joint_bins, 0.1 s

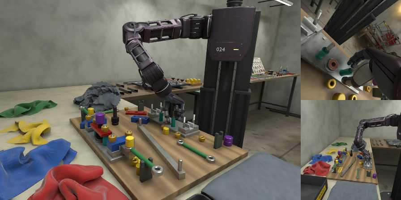R joints 81 51 -118 101 120 -58 -117, 356 -160 65, 10 11 -99, -82 57 -2, 33, tips 13 17 104, 19 62 105, 5 62 105, -8 34 53, -19 34 46. Torso joints 729. Base. Camera 1037 41 319, -88 -39 -25, -41 91 3

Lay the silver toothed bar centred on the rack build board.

128 128 128 128 128 128 128 103 128 128 128 128 128 128 128 128 128 128 127 129 128 128 129 128 128 128 128
